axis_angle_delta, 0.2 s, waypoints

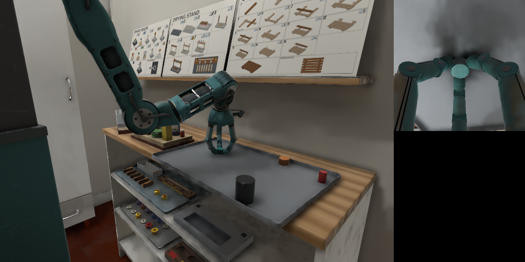R 451 -162 21, 0 0 -100, -83 -56 0, 24, tips 0 -19 153, 18 10 153, -18 10 153. Camera -217 -525 287, 79 55 -25, 57 -82 -1

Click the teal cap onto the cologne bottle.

position: 0.0 0.0 0.0; gripper: 0.6; thumb: 0.0 1.5 -0.7; index: -1.6 -0.9 -1.0; middle: 1.9 -1.1 -1.1
